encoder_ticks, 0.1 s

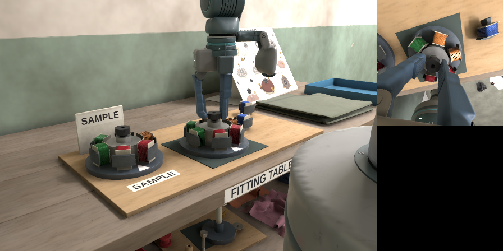R joints 19 36 113 0 31 -169, 505 -162 89, 0 0 -100, -50 -86 0, 33. Torso joints 250. Camera -17 343 292, 75 -59 -31, -62 -78 -1
2262,2462,3330,2048,2400,130,33,250

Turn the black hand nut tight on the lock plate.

2259,2462,3331,2040,2396,136,19,250
